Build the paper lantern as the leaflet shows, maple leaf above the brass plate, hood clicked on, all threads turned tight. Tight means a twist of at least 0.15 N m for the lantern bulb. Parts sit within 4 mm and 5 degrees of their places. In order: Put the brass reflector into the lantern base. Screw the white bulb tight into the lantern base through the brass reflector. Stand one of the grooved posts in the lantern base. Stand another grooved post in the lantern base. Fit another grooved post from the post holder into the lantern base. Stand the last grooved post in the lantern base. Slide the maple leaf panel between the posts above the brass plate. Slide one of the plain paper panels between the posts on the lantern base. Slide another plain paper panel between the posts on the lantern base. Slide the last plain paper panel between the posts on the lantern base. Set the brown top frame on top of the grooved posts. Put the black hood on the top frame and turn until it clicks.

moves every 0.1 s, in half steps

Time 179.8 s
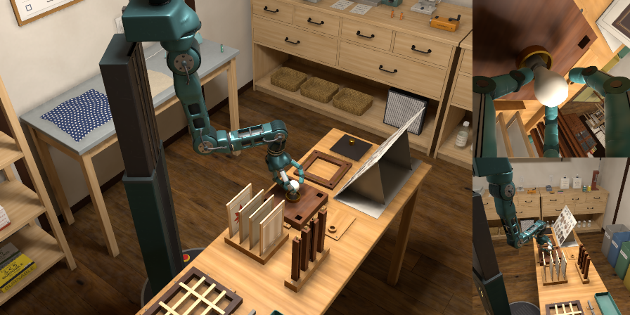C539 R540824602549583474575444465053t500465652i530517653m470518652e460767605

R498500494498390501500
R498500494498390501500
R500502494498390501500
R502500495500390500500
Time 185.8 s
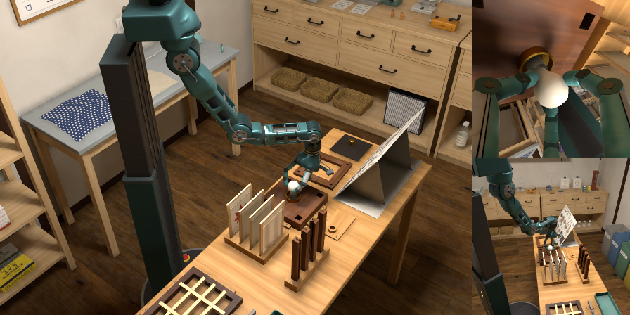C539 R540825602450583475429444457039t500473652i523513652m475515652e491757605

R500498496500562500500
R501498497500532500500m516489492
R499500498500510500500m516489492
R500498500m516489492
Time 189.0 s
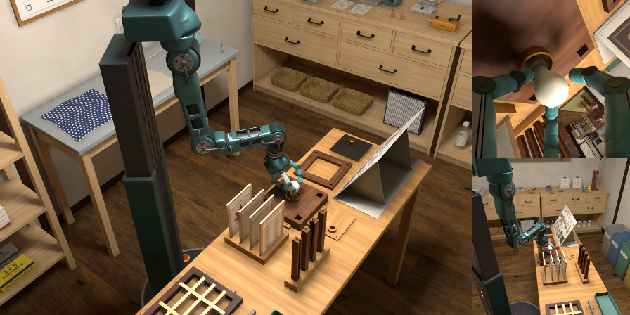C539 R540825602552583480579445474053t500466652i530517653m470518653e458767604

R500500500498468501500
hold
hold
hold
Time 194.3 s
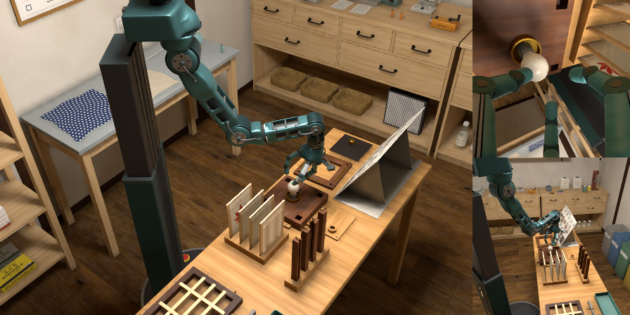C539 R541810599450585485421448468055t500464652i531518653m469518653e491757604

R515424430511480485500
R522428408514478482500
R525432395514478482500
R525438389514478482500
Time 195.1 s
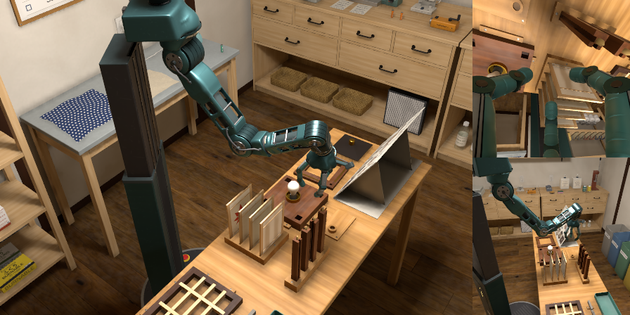C539 R553784555483598492426482435055t500464652i531518653m469518653e496750580

R522468392512478476500
R519490411512478476500
R513508435511480479500
R508518465508488486500
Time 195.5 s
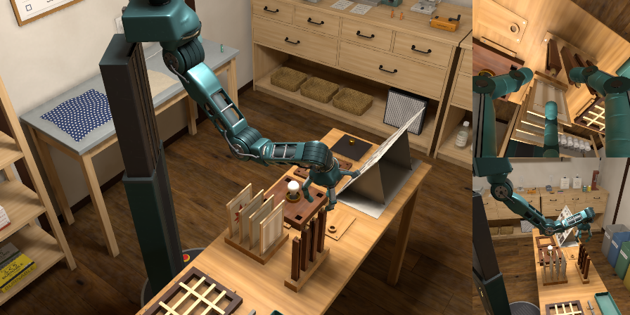C539 R557782538499600500436500423055t500464652i531518653m469518653e497743566

R502520488
R500514500
hold
hold
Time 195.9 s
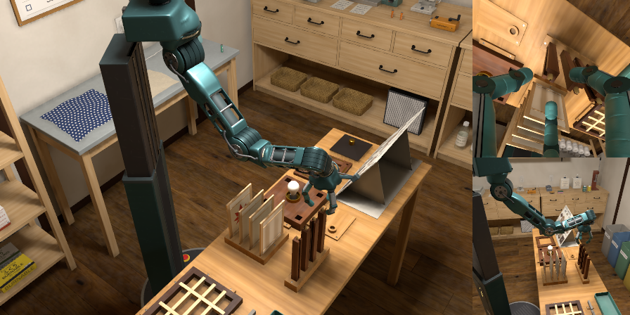C539 R557785537500600500436501423055t500464652i531518653m469518653e496743565

hold
R487484484502510499500t500502500i497498500m503498500
R471468464503522497500t500505500i495497500m505497500
R451468440503532497500
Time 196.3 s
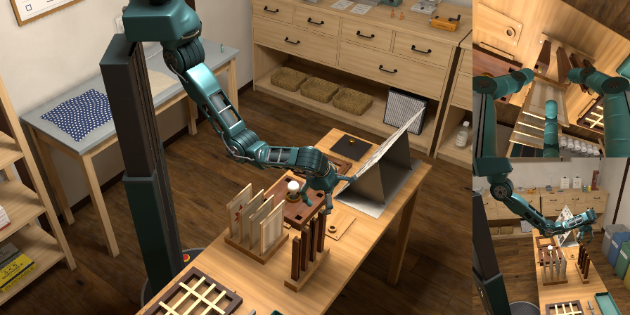C539 R553781532502600502428503430048t500467652i527516653m472516653e494743563

R433480423503538501500t500501500i499499499m501499499
R424492412499540503500t500504499i494496498m506496498
R427502413497540503500t500502500i499500500m501499500
R441514427497538503500t500504499i495497499m505497499
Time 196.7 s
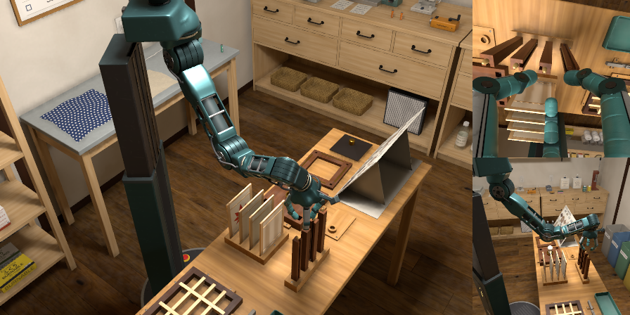C539 R538779514501600501411502454040t500471652i524514652m476514652e486744557

R455522447497532503500t500500501i502501501m499501501
R476526473499518503500
R493524492498506501500
R500514500
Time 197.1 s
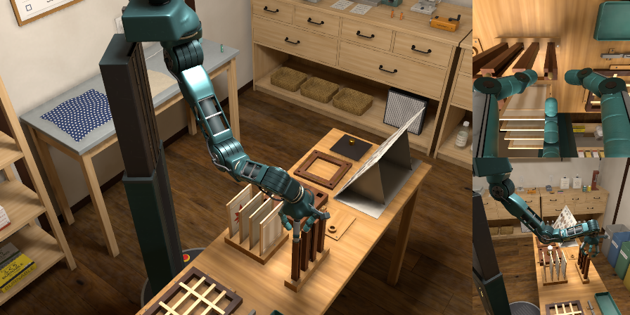C539 R533785509500600500406500465042t500471653i525514652m475514652e482745555

hold
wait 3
R501500502
hold
hold
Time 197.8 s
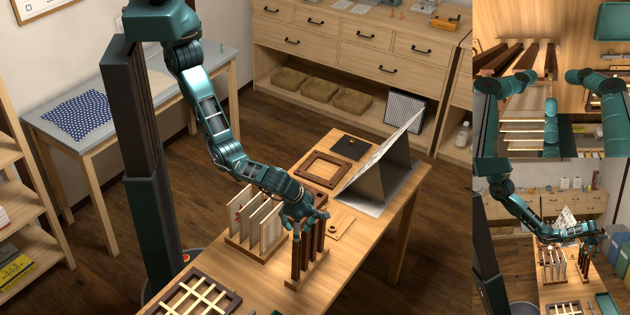C539 R533785509500600500406500465042t500471653i525515652m475514652e482745556

hold
R503510501
R503520501
R500536500
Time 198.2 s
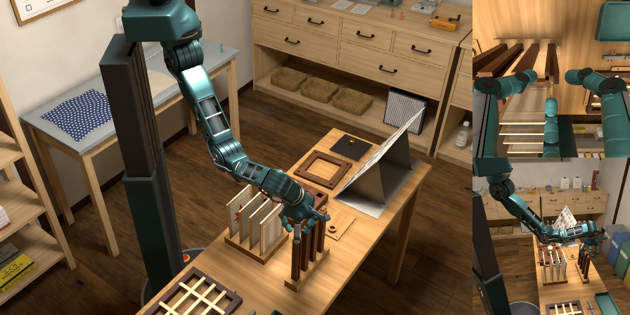C539 R534788509500600500406500465042t500471653i525515652m475515652e482746556

R500550500
R500566500
R500578500500500500500
R500578500
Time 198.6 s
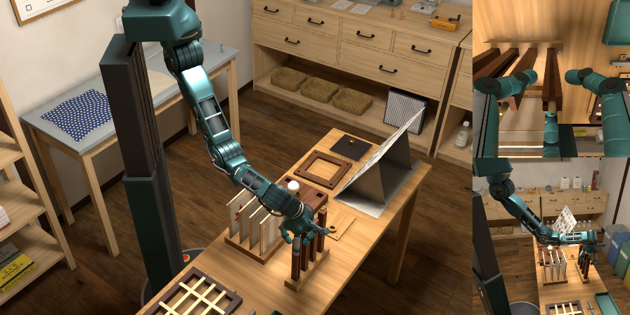C539 R534803509500600500406500465042t500471653i525515652m475515653e481747558

R500570500
R500552500
R500536500
R500524500
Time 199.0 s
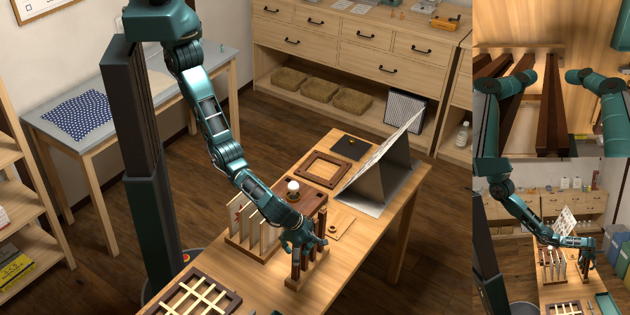C539 R534813509500600500406500465042t500471653i525515652m475515653e481747557

R500516500
R500508500
hold
hold
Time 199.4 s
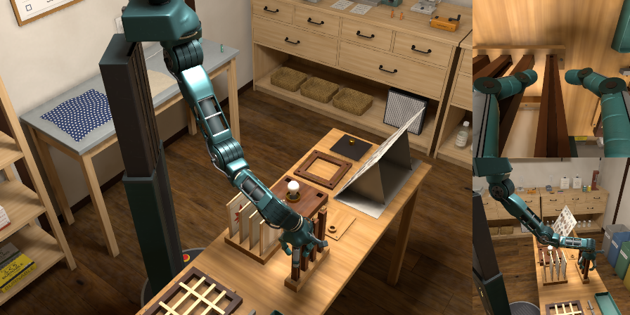C539 R534814509500600500406500465042t500471653i525515652m475515653e481747557

Rt500506500i496497500m504497500
hold
R499504503t500506500i496497500m505497500
Rt500506500i495497500m505497500
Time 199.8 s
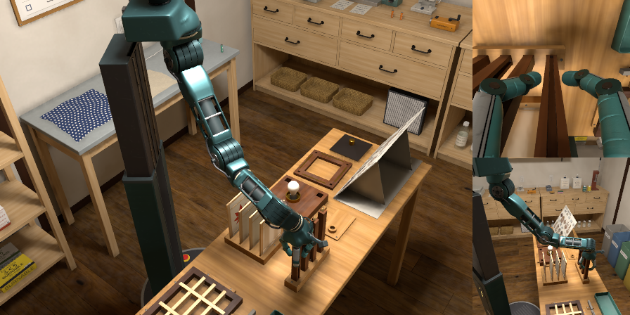C539 R534814509500600500406500465031t500477653i521512653m479512653e481747557

Rt500506500m505497500
Rt500506500i495497500m505497500
Rt500501500i499500500m505497500
Rt500500499m505497500
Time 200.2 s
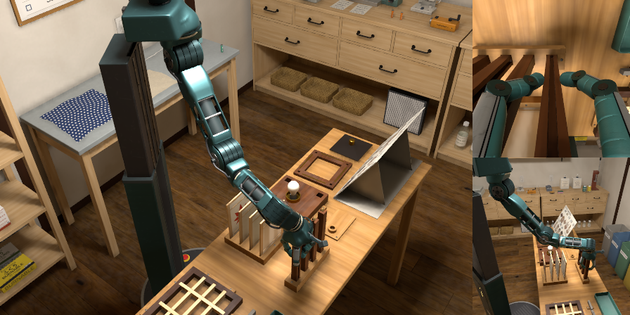C539 R534814509500600500406500465024t500480653i519511653m484509653e481747557

Rt500505498i495497498m503498498
Rt500509497i491495496m506496496
R500504500t500512496i487492494m510494494
Rt500511495m511494494
R500490500
R500466500
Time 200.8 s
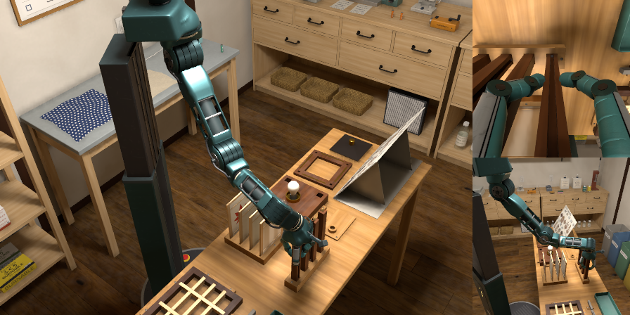C539 R534813509500600500406500465021t500482653i518510653m485509652e481747557

R495440498504506500500
R485422495510514498500
R473412502516520496500
R463404521521522494500
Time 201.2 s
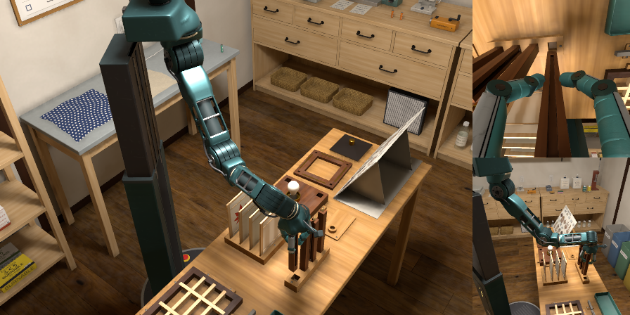C539 R531798509502600506404504473021t500482653i518510653m485509652e479748557

R466410550520520492500
R483426582516514485500
R501448607513508480500
R515468621510504477500
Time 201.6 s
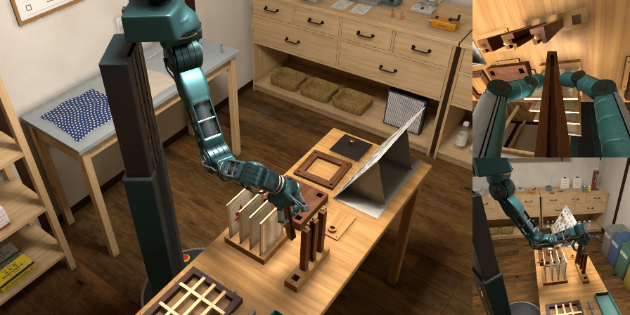C539 R527781527516597518403519486021t500482653i518510653m485509652e472755565

R519482624506500476500t500510496i488492494m510495495
R519492624502498478500
R512500622500496483500
R502508624498494490500
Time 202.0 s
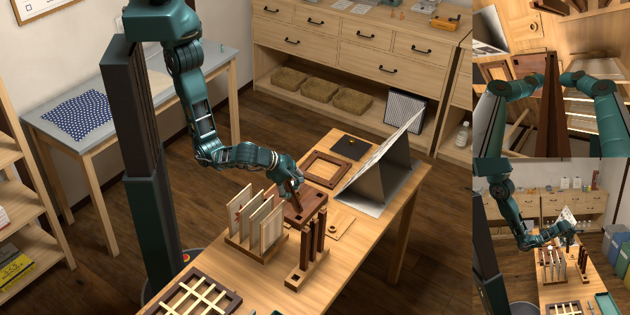C539 R531780554529594518407532484021t500482653i518510653m485509652e464764584

R490518622495494498500
R478526618491492506500i488492494m510495495
R466534615491490514500i488491494m510495495
R457542609488490520500i488491494m510495495
